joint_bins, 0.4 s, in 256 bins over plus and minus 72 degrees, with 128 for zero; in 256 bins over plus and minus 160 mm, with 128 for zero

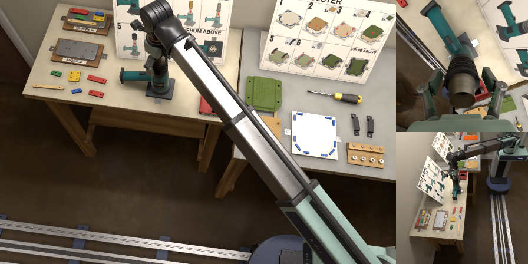R joints 43 103 227 227 0 -102 167, 704 -609 955, 1 0 -100, -51 -86 0, 80. Torso joints 493. Base. Camera 566 11 1860, -2 -40 -92, -99 -12 7

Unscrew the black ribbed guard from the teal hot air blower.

128 128 128 128 128 128 128 112 128 128 128 128
